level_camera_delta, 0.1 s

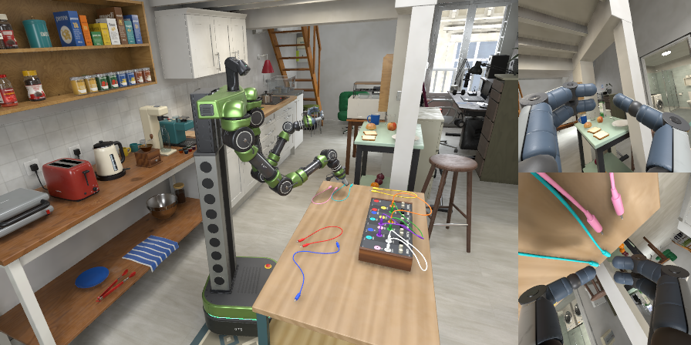R 466 815 1736, 31 74 60, -47 -43 77, 21, tips 0 -20 129, 12 18 131, -12 19 131. L 374 428 1993, 74 -51 44, 60 22 -77, 21, tips 0 20 130, 12 -18 131, -12 -18 131. Base. Camera 877, -2 39 92, 100 5 0

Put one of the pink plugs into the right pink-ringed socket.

R476509513471480501501t500500500i500500500m500501500 L500500500500500500499t500500500i500500500m500499500 B500500500
